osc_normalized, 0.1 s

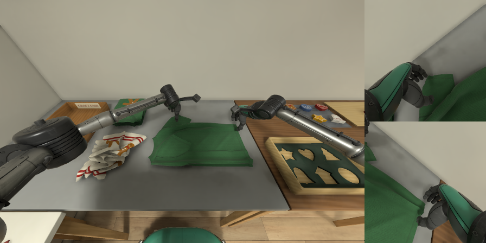R 572 -268 52, 5 0 -100, 100 -1 5, 52, tips 15 13 124, 21 80 125, 4 80 125, -13 80 122, -28 82 109. L 645 27 45, 3 -1 -100, -100 -1 -3, 53, tips 15 -13 124, 21 -81 125, 4 -81 125, -12 -81 122, -28 -84 109. Base. Head 0 36. Camera 150 0 481, 71 0 -70, 0 -100 0

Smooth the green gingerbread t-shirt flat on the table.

[0.008, -0.001, -0.025, 0.000, 0.000, 0.000, 0.07, 0.001, 0.019, 0.000, 0.000, 0.000, 0.000, 0.006, 0.006, 0.000, 0.000, 0.000, 0.000, 0.000, -0.011, 0.005, 0.004, -0.001, -0.021, 0.000, 0.000, 0.000, -0.12, 0.000, 0.000, 0.000, 0.000, 0.000, 0.000, 0.000, 0.000, 0.000, 0.000, 0.000, 0.000, 0.000, 0.000, 0.000, 0.000, 0.000, 0.000, 0.000, 0.000]
